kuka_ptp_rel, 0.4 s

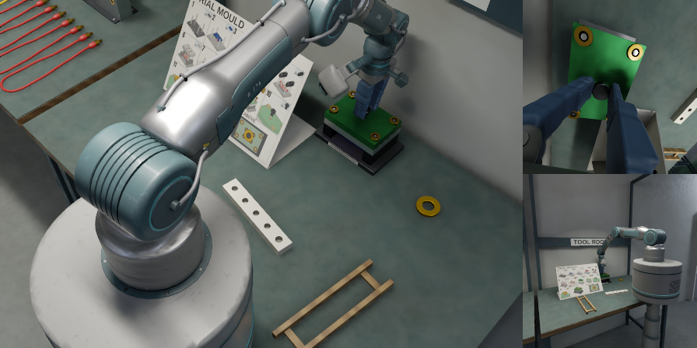R joints -7 78 54 1 56 -82, 706 94 125, -13 0 -99, -99 3 13, 27. Torso joints 438. Base. Camera -178 -449 1156, 43 44 -79, 71 -70 0

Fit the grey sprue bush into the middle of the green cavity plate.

PTP_REL {A1 -0.04, A2 -0.04, A3 -0.10, A4 0.01, A5 0.15, A6 0.04}
GRIP(18.9)
